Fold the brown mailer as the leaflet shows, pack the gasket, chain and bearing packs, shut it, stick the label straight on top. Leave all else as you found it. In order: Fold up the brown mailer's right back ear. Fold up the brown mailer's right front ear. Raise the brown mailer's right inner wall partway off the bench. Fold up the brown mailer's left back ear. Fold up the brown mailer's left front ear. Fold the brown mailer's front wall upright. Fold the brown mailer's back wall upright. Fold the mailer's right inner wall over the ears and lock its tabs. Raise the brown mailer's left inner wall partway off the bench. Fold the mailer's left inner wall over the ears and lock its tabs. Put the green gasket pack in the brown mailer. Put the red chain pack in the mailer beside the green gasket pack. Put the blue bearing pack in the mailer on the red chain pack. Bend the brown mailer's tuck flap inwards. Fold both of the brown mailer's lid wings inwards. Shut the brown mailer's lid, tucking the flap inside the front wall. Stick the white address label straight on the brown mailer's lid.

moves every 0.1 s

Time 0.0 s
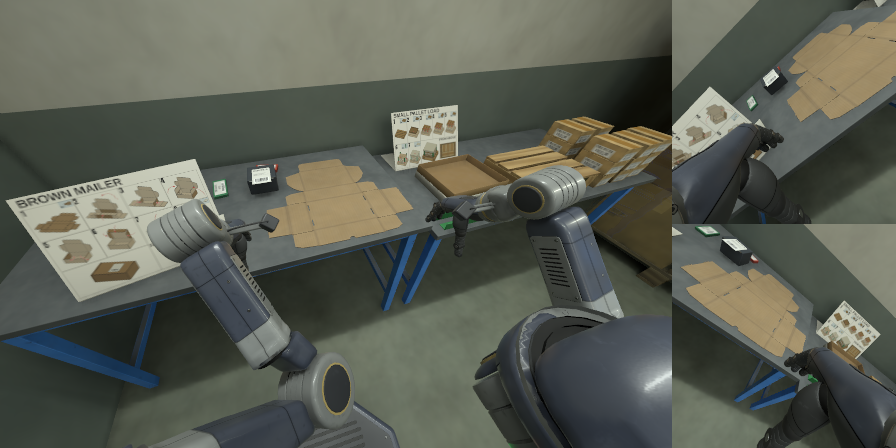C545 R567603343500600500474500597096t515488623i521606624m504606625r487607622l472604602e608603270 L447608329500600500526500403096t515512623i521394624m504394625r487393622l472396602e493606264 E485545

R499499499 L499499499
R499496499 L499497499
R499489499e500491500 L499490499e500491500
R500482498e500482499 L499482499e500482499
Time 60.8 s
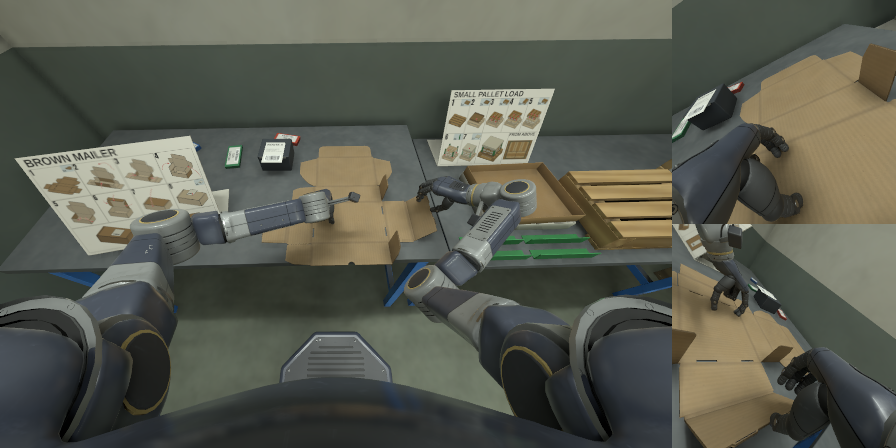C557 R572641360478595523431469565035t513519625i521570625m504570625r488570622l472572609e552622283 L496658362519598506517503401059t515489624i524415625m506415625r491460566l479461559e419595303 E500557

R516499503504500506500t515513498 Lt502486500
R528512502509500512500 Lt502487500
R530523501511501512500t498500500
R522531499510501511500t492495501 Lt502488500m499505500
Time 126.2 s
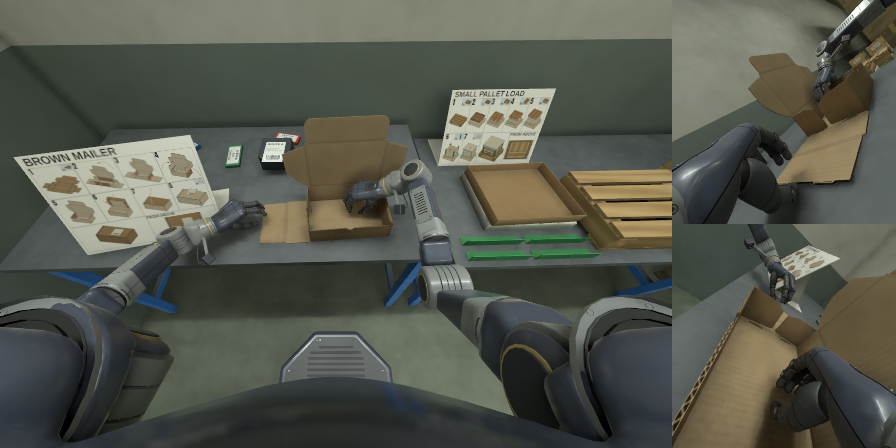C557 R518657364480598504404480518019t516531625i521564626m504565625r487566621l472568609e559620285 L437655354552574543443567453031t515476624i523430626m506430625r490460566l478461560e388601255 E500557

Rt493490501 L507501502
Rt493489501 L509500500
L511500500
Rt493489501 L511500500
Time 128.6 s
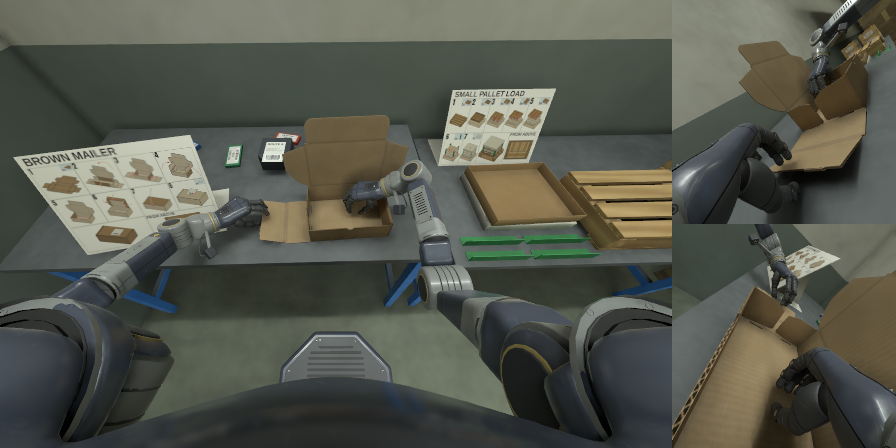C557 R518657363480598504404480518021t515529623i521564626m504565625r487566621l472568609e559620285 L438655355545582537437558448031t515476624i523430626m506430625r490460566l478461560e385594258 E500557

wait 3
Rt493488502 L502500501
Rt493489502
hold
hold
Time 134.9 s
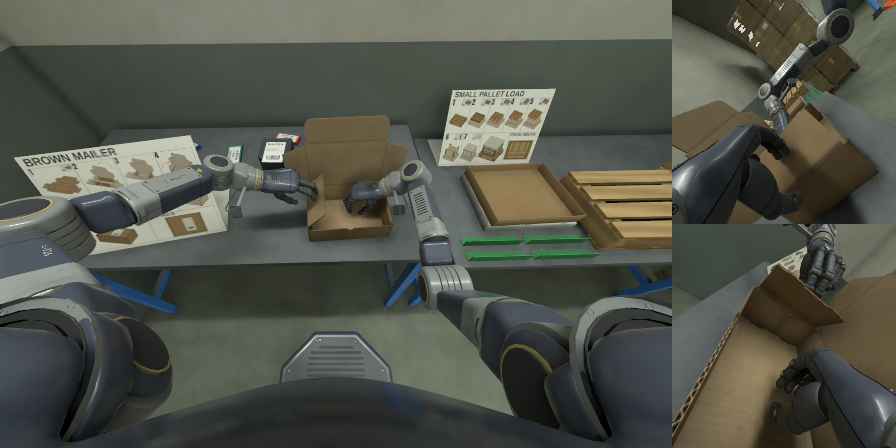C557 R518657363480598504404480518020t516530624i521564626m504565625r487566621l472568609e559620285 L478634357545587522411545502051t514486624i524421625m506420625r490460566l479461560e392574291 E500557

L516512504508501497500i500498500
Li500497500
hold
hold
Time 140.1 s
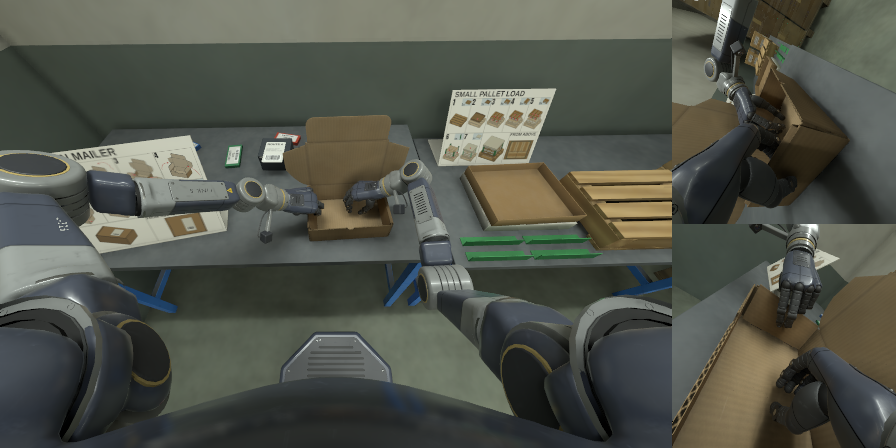C558 R518657363480598504404480518020t516529624i521564626m504565625r487566621l472568609e559620285 L480648356508589545401511497012t516467624i524439624m506441624r490457556l478458551e398560300 E500557

L501511501511498504500t499479492i499508497m499507496
L502513501512498504500t499481493i499507498
L502517501511499505500t500482494i499506499m499506498
L503521502511499505500t501484495i499504499m500505498
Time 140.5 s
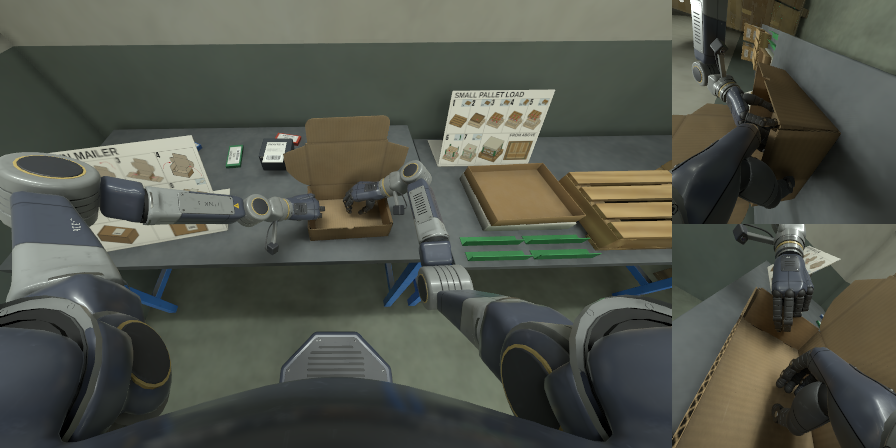C557 R518657364480598504404480518021t513528624i521564626m504565625r487566621l472568609e559620286 L480652358502580560400506496009t513466623i523441624m506442623r490457556l478458551e400562302 E500557

Rt497487502 L502522503510499504500t504484495i499505498m500503499
Rt498487502 L502522501504500503500e507514504
Rt499487502 Lt501484495m500501500e504512502
Rt500487502 Lt501484495i500501500
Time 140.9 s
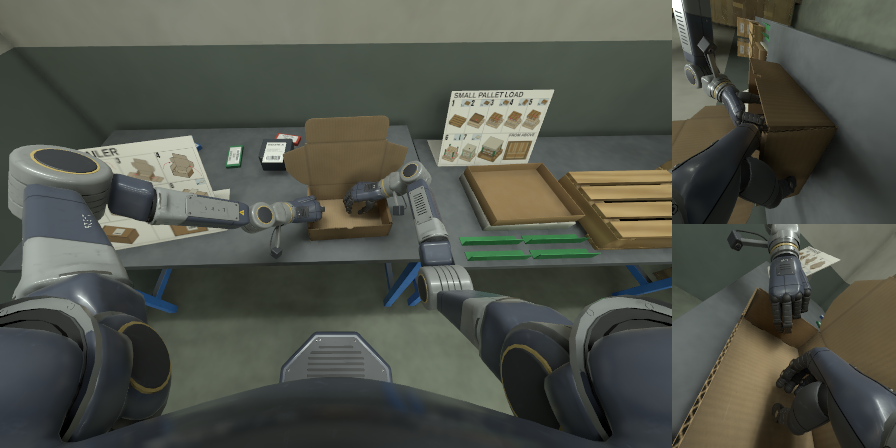C557 R518657364480598505404480518020t513529624i521564626m504565625r487566621l472568609e558620286 L480652360497573568400502494007t515467624i522445623m506444622r489456555l478458551e403561305 E500557

Rt500487502
Rt501487502
hold
Rt501487502
L502522499t502484495
Rt502487503 L502523499
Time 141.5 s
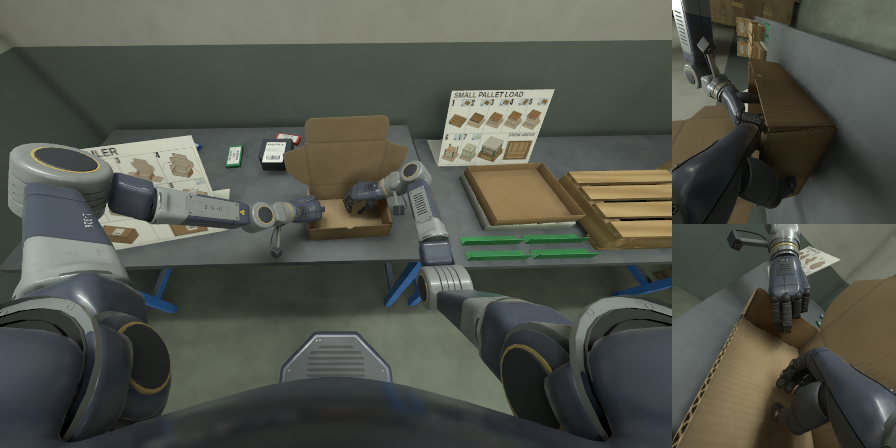C557 R518657364480598505404480518020t513530624i521564626m504565625r487566621l472568609e558620287 L480652360497573568400502494008t515467624i522445623m506445622r489457554l478458551e403561306 E500557

L501523499
L501523499498501499500
Rt503486502
hold
hold
Rt503486502
hold
Rt503486502
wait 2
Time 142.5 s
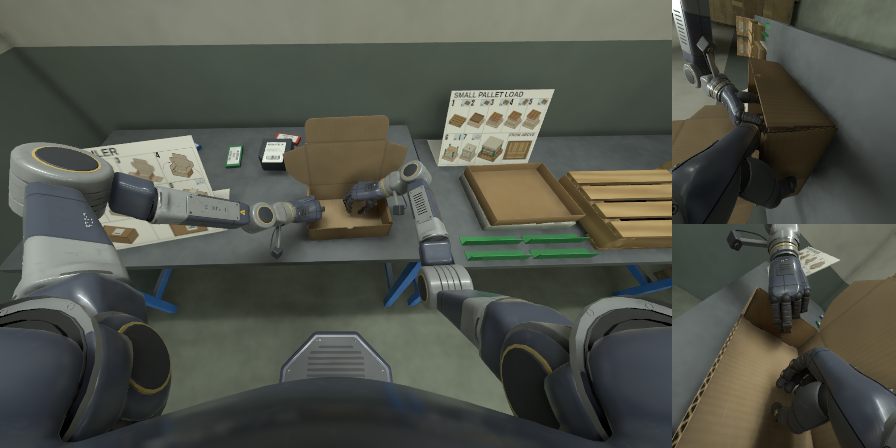C557 R518657365480598505404479518020t514530624i521564626m504565625r487566621l472568609e558620287 L480652360496573568400501493008t515467624i522445623m506445622r489457554l478458551e404561306 E500557

L501516498491502498500t502476491i500504499m500504498
Rt504486502 L501508498485503496500t503471488i499506498m500506497
L502502499484504493500t505470487i499508497m500507497
L501497499486505490500t506469487
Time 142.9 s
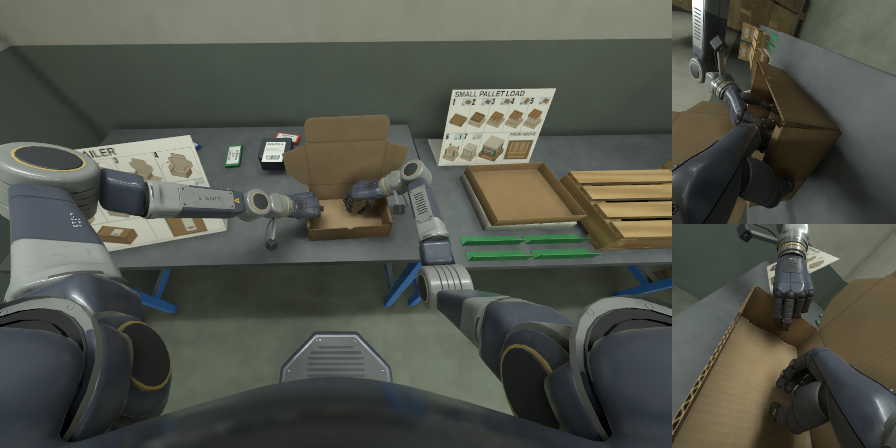C558 R518657364480598505404480518021t517529624i521564626m504565625r487566621l472568609e559620285 L480652357503585553400506496004t513466624i522447623m506447622r490456555l478458551e402559302 E500557

Rt501486502 L501496498490506487500
Rt499486502 L501495497494508484500m499506497
L501494497496509482500t504471487
Rt498488502 L501492498496508483500m499507496
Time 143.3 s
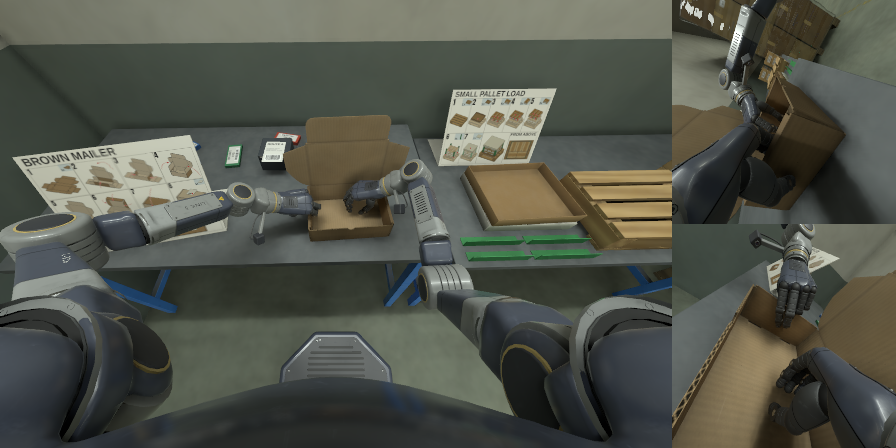C558 R518657364480598505404480518022t518528624i521564626m504565625r487566621l472568609e559620285 L480650357527585544404528506005t514465624i523445623m506445623r490456556l478458551e393579289 E500557

Rt498488502 L502493499497506488500
Rt497489502 L503495499498502495500t503472488i498509496m500509495
L504496498498498504500
Rt496489502 L506497497499495512500
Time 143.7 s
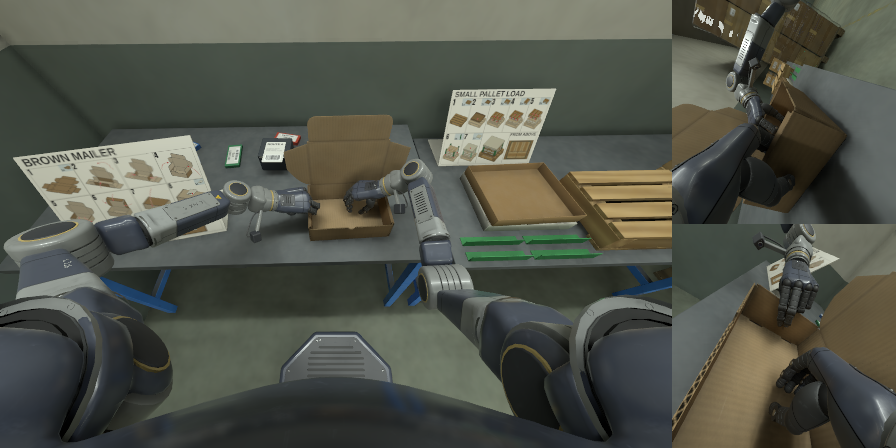C558 R518656364480598504404480518021t517529624i521564626m504565625r487566621l472568609e559620285 L480649357530586542405530507005t514465624i523445624m507445623r490457556l478458551e393582287 E500557

L507498497500493515500
Rt496489502 L507499497500493515500
L506498498500496509500
Rt495489502 Lt503471488i499511496m498511495
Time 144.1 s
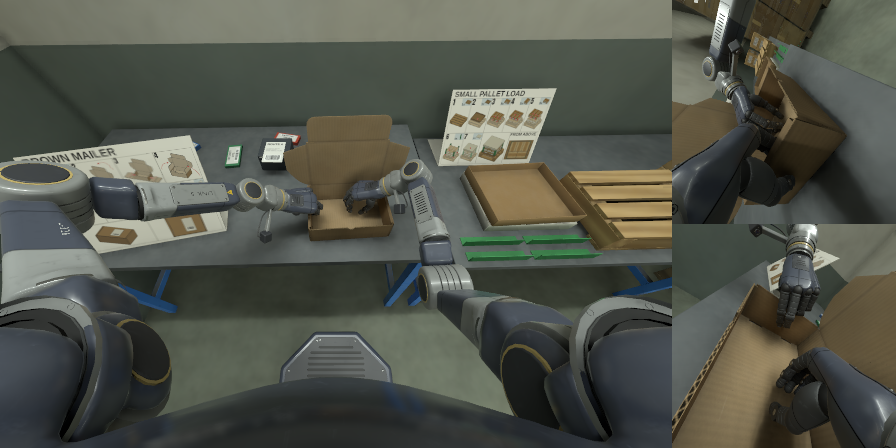C558 R518657363480598504404480518021t517529624i521564626m504565625r487566621l472568609e558620285 L480650357508589545401511498004t514465624i522446623m507446622r490457556l478458551e397563298 E500557

L503497498499500500500
hold
Rt494489502
Rt494490502 L503499498501500501500t503472488i498508497
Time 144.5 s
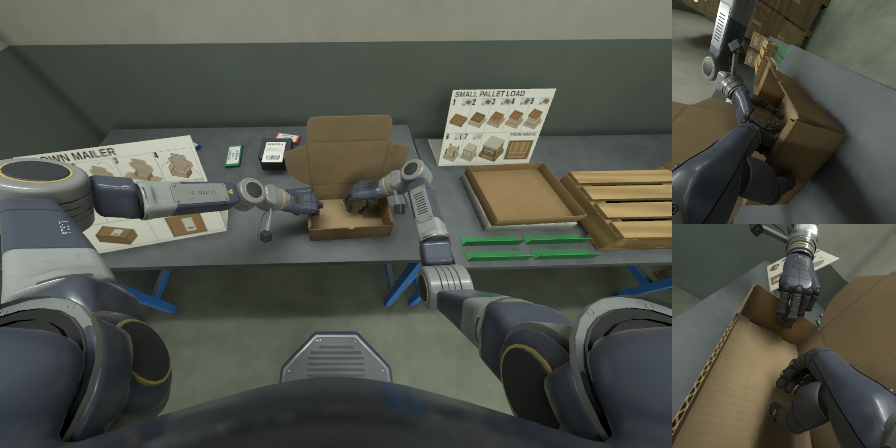C558 R518656363480598504404480518021t516529624i521564626m504565625r487566621l472568609e559620285 L480650357508589544401510497004t514465624i524447624m505446623r490457556l478458551e398562299 E500557

L503504499505499502500t502474489i498507497m500508495
L504508499509499503500t501477491i498506498m501507496
L504510499511498504500t501478492i498505498m501506497
L504513500512498504500t501479492i499504498
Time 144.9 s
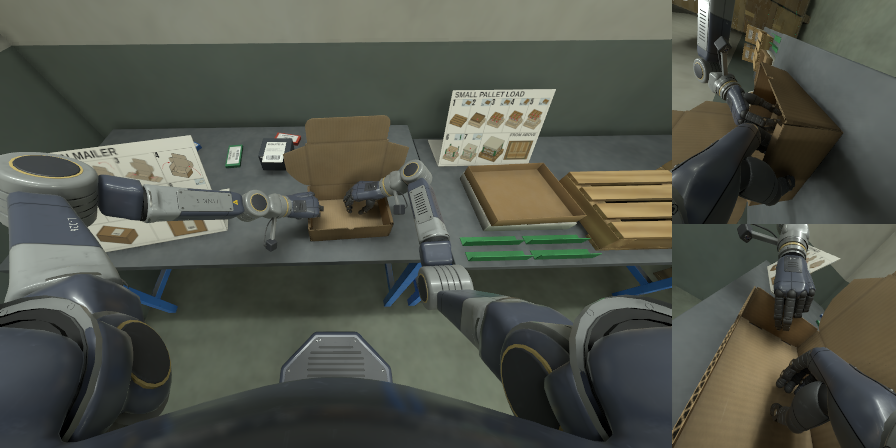C557 R518657364481598504404480518021t514529625i521564626m504565625r487566621l472568609e559620285 L480652358503582557400506495004t513466624i523447624m507447622r490457556l478458551e400561302 E500557

Rt496490501 L504517501511499504500t501480493m499505498
L503521501510499505500t503480493i500503499m499503499
Rt498490501 L503521501
Rt499490501 L503519499501501502500t503480493
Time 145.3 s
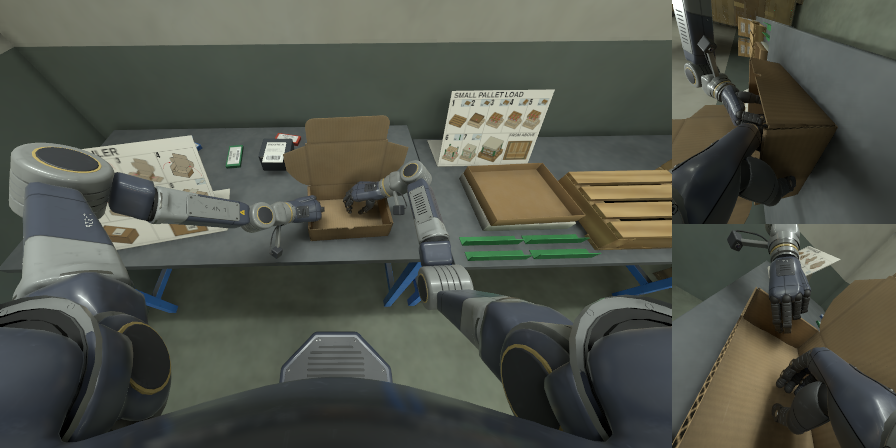C557 R518657364480598505404480518021t513529624i521564626m504565625r487566621l472568609e558620286 L480653360497574567400502494005t514466624i523447624m506446623r490456555l478458551e404561306 E500557

Li499503499m500503499
Rt500490502
Lt502481494
Rt500490502
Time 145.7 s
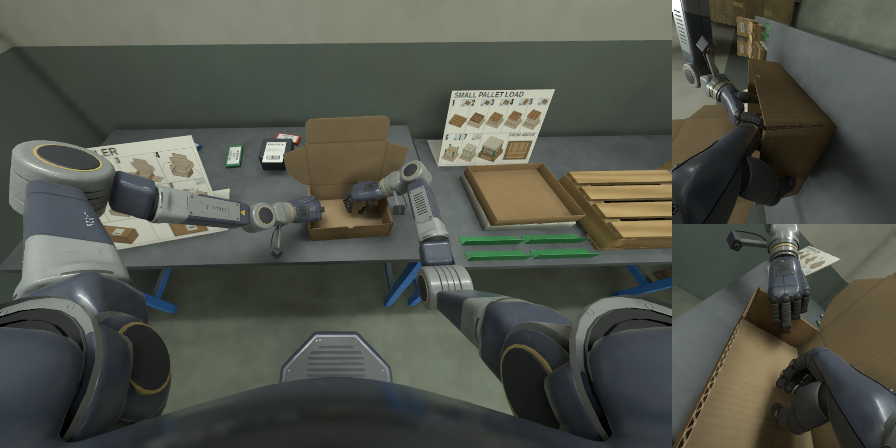C557 R518657364480598505404480518021t513529624i521564626m504565625r487566621l472568609e559620286 L480653360497574568400502493005t514466624i523446624m506446623r490456555l478458551e404560306 E500557

Rt501490502
hold
hold
R503502502t501490502 L502515499497501499500t502481494i500502499m500502499
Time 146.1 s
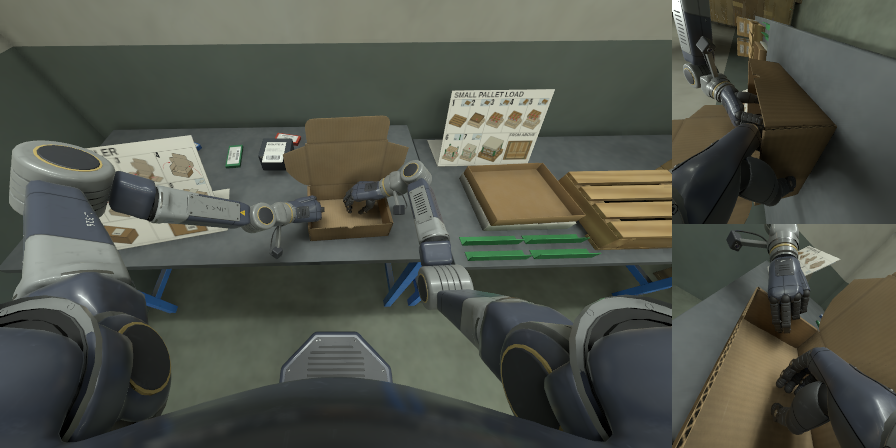C557 R518657364480598505404480518021t514529624i521564626m504565625r487566621l472568609e559620286 L480653360497574567400502494005t514466624i523447624m506446623r490456555l478458551e404560306 E500557

R504490504 L501513499496501499500t502486496m500501499
R504478504 L500511499496501500500t501495499i500501500m500501500
R502471502t500503500 L500509499496501500500t501501500i500499500m500499500
R501470500t500508499 L499507499t501502500i500498500m500498500r500500501
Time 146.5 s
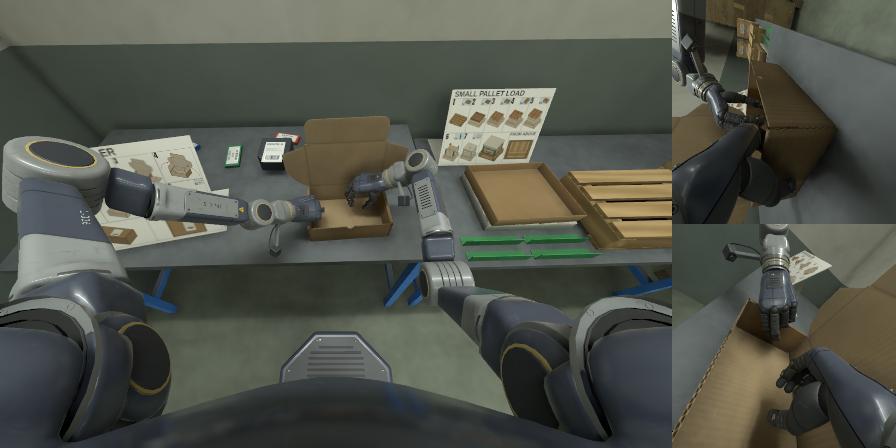C558 R519647364480598504404480518028t515522626i521564626m504565625r487566621l472568609e559618287 L480653358498577564400502494008t513469625i523446623m506446623r490457554l478458551e404558304 E500557

R501470500 L498504499497500499500t501499500i500499500m500499500r500500501
R501471499t500505499 L498499499496500499500t501499499i500498500m500499500
R502472499t500502499i500501500 L499493499496501499500t501503499i500496500m500496500
R506474497 L500489499497502498500t501507499i500490501m500490501r500500503l501502502
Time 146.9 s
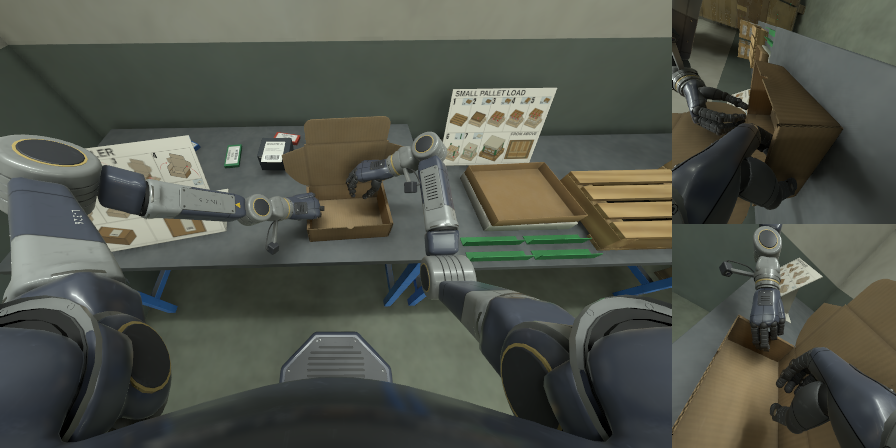C558 R520635363480598504404480518021t515528625i521565626m504565625r487566621l472568609e559616288 L480650357500580560400503495013t515471624i523442624m506442623r490457555l478458551e402557302 E500557

R510477495500501500500t500498500i500502500m500502500r500501500l500502500 L501485498497502497500t500503500i500493501m500493502r500501504l500501503
R514483495t500498500 L501476497493502496500t500502501i500494502m500493502r500502507l501502505
R517488495500501499500t500497500i500503500m500503500r500503500l500503500 L501468496488502495500i501496501m500496501r500501504l501501504
R520491494499502499500 L498465496485502495500r500503504l500500503
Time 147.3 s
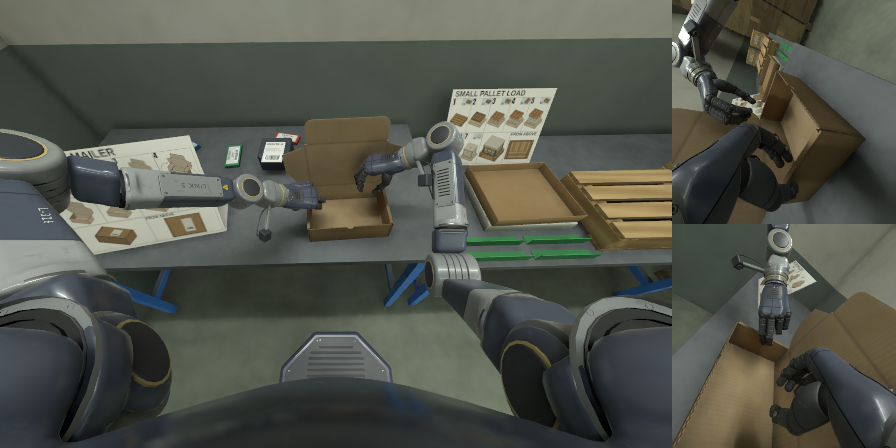C558 R526628361481598504404480520027t515526624i521568626m504568625r487568621l472570609e562615289 L480639356507587549400509497025t515474625i524434625m506434625r490458562l478461557e398552299 E500557

R521493493499502499500t500497500i500503500m500503500r500503500l500503500 L494467495484502495500t500502500i500496500m500497500r500502504l500500502e490486489
R522494493500502498500l500502500 L486470493484501496500i500497500m500497500e489488487
R520494494500502498500 L481475492484500498500l501500501e492487489
R513496496 L487486494490500499500r500499501l501500501
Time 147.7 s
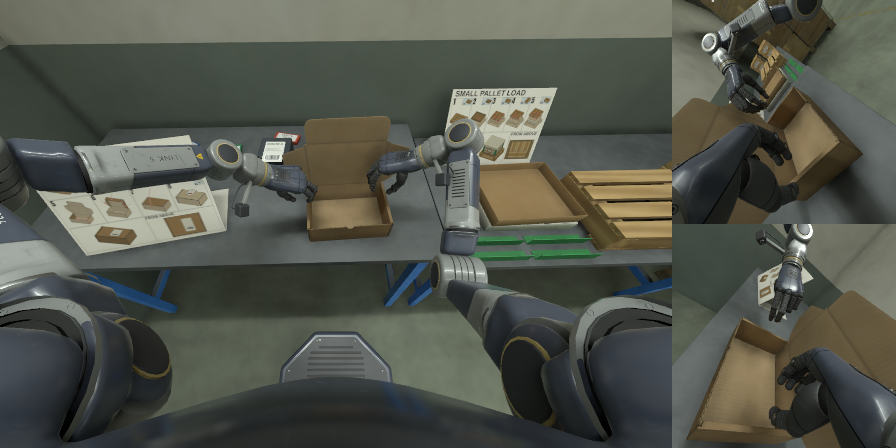C558 R534625359483598504404482523031t515524624i521570626m504570625r487570621l472572609e565616288 L475628353511595529401513496030t514476625i524431625m506431625r490461565l478461558e394544293 E500557

L496496498
hold
hold
hold
hold
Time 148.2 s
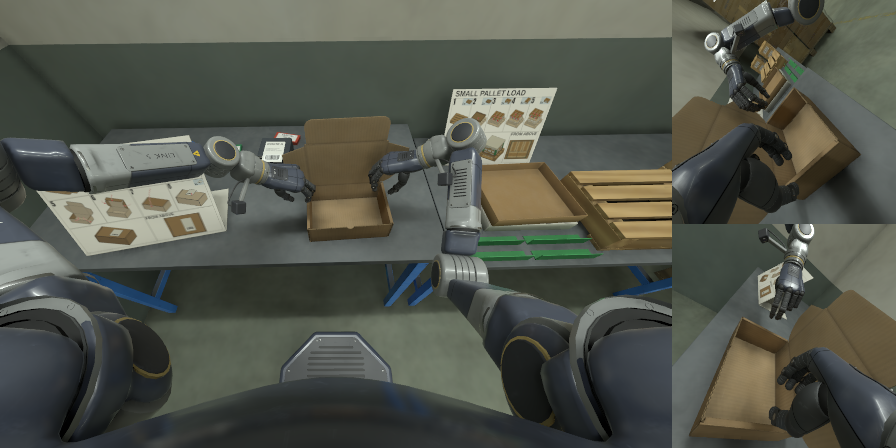C558 R536625359483598504404483523031t515524624i521570626m504570625r487570621l472572609e565616288 L474627352512596526401513496030t514476625i524430625m506430625r490460566l479460559e394544293 E500557

R500500497 L500500497
L499500497
R501499498
L500500499
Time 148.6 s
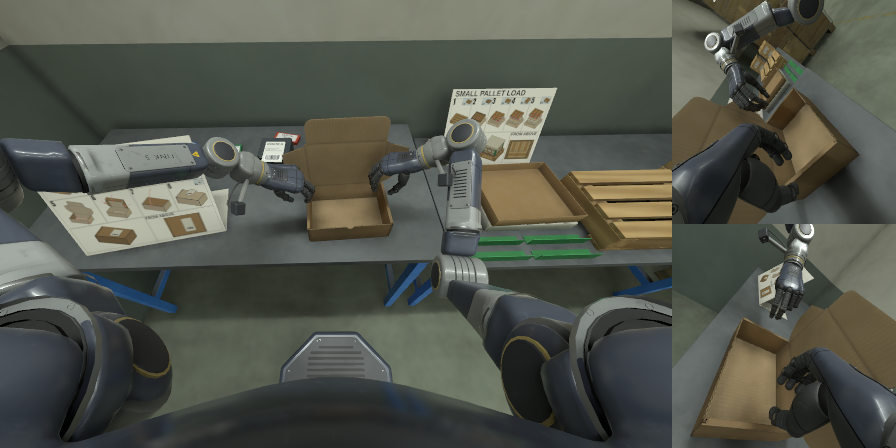C558 R536625358483598504404483523031t515524624i521570626m504570626r487570621l472572609e565616288 L474627352512596527401513496030t514476625i524430625m506430625r490460566l479460559e393544293 E500557

hold
hold
Lt500501500i500498500
Lt500508501i500490502m500495501r500501504l500501501
Lt500520501i499480502m499483502r499501521l501503512
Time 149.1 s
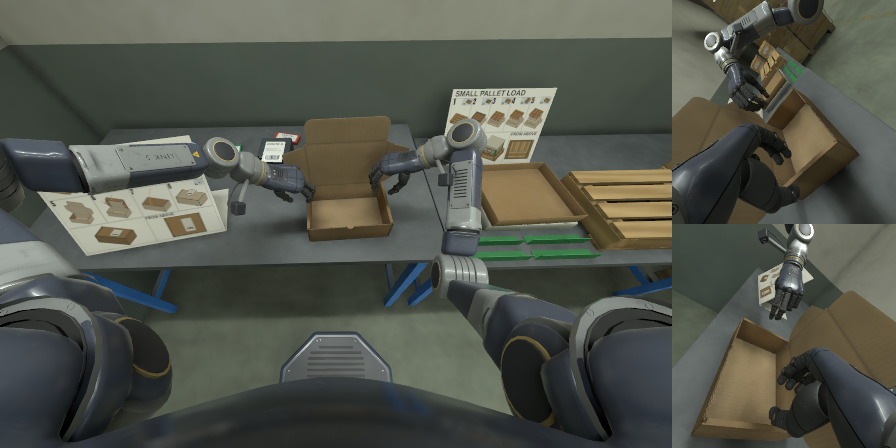C558 R536625358483598504404483523031t515524624i521570626m504570625r487570621l472572609e565616288 L474627352512596527401513496041t514481625i524423627m506427626r490461569l479461560e393544293 E500557

Lt501527500i498471499m499472501r497478548l499493536
Lt501526498i497478498m498477501r497447550l495462546
Lt500517497i498487497m498481498r498436529l491437529
Li499494498r500462507l494447505
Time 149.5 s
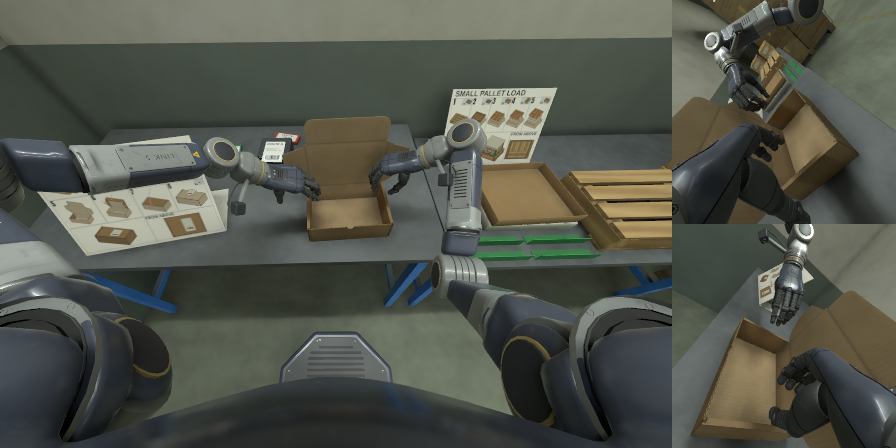C558 R536625358483598504404483523031t515524624i521570626m504570625r487570621l472572609e565616288 L474627352512596527401513496096t515510624i521398626m504397626r487404624l472412609e393544293 E500557

Lt500503499r501483498l498472493
Lr500492498
Ll500495497
Le497510499
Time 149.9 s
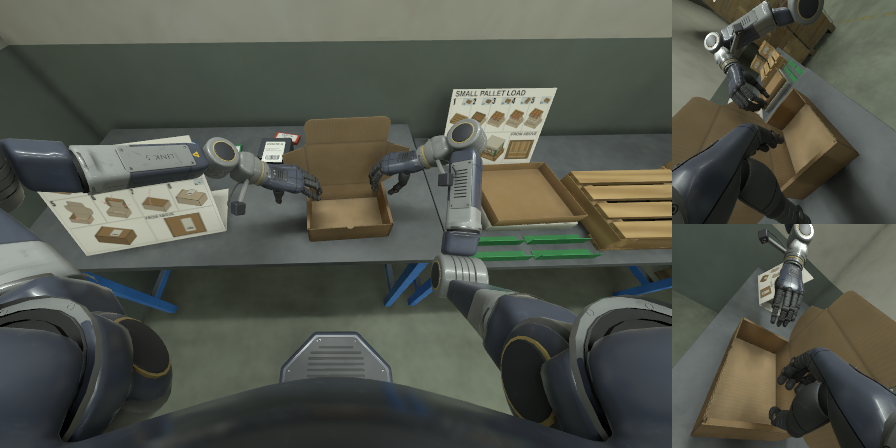C558 R536625358483598504404483523031t515524624i521570626m504570626r487570621l472572609e565616288 L474627352512596527401513496096t515512623i521396625m504394625r487393621l472398603e393544293 E500557

Ll500498499e493519496
Le492523495
Le493522495
R501500496e500498501 L499499497e494521494
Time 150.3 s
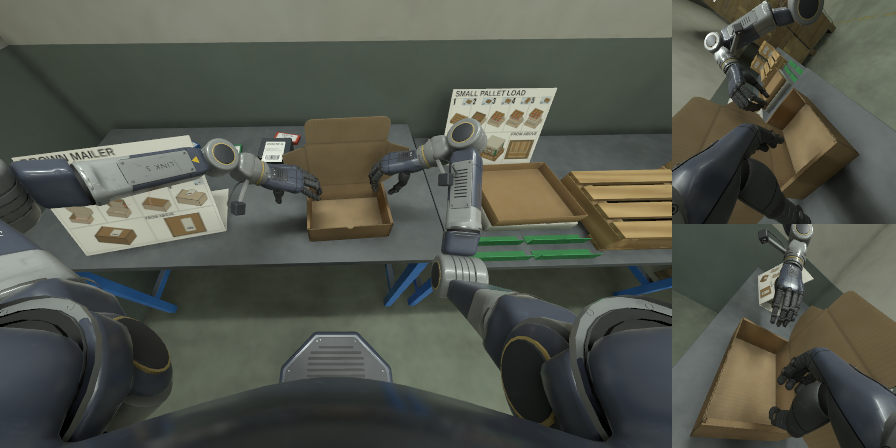C558 R536624358483598504404483523031t515524624i521570626m504570625r487570621l472572609e565616288 L474627352512596527401513496096t515512623i521396625m504394625r487393621l472396602e390552290 E500557

R506499482500504500500e503509486 L493493485497495500500e489504486
R512497465499508499500 L485485471495490499500
R515498454499509498500 L480483462494487499500
R516500451499509498500 L478485459493486499500
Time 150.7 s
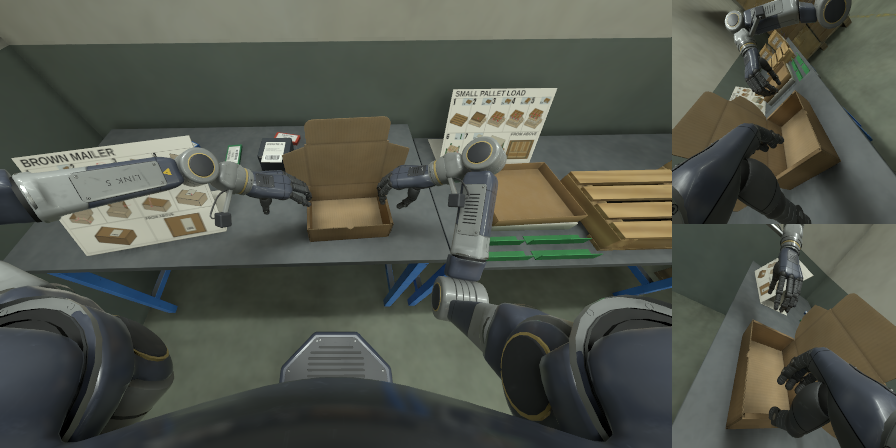C558 R541624343486599505407485534031t515524624i521570626m504570626r487570621l472572609e565622278 L466622339509597521403514479096t515512623i521396625m504394625r487393621l472395602e384547280 E500557

R516502452499510499500 L478486459493486499500e484479459
R516503453499510499500 L478487460493486498500e483491452
R516503453498509498500 L477487461493486498500e487492450
R516503454498509498500 L478487461493487499500e489495446
